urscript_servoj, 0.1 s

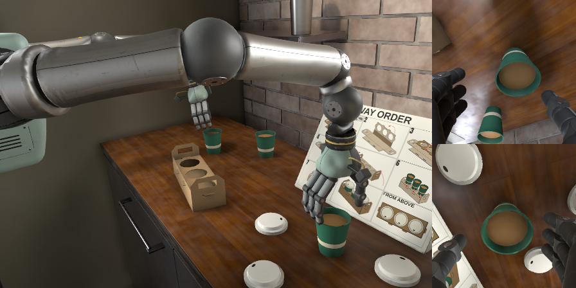R joints 102 44 -124 54 -73 22 -61, 624 -490 1024, 0 0 -100, -95 30 0, 98, tips 0 -59 145, 23 57 147, 0 57 147, -23 57 146. L joints 93 19 -102 39 -73 15 -19, 743 224 1047, 15 -15 -98, 68 73 -1, 97, tips 0 58 145, 23 -57 147, 0 -56 146, -23 -56 146. Torso joints 842. Base. Camera 47 -909 1452, 51 78 -36, 82 -57 -8
servoj([1.7774, 0.7633, -2.1678, 0.9502, -1.2729, 0.3829, -1.0679]) # right
rq_move(57) # right
set_thumb([0.000, -0.059, 0.145]) # right
set_index([0.023, 0.057, 0.147]) # right
set_middle([0.000, 0.057, 0.147]) # right
set_ring([-0.023, 0.057, 0.146]) # right
servoj([1.6285, 0.3272, -1.7863, 0.6889, -1.2817, 0.2673, -0.3382]) # left
rq_move(59) # left
set_thumb([0.000, 0.058, 0.145]) # left
set_index([0.023, -0.057, 0.147]) # left
set_middle([0.000, -0.056, 0.146]) # left
set_ring([-0.023, -0.056, 0.146]) # left
set_torso([0.842])
set_base([0.000, 0.000, 0.0000])

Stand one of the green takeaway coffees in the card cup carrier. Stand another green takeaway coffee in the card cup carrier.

rq_move(56) # right
set_ring([-0.023, 0.057, 0.147]) # right
servoj([1.6078, 0.3044, -1.7612, 0.6476, -1.2789, 0.2052, -0.1893]) # left
rq_move(57) # left
set_thumb([0.000, 0.059, 0.145]) # left
set_middle([0.000, -0.057, 0.146]) # left
set_ring([-0.023, -0.057, 0.146]) # left
set_base([0.000, 0.000, 0.0001])
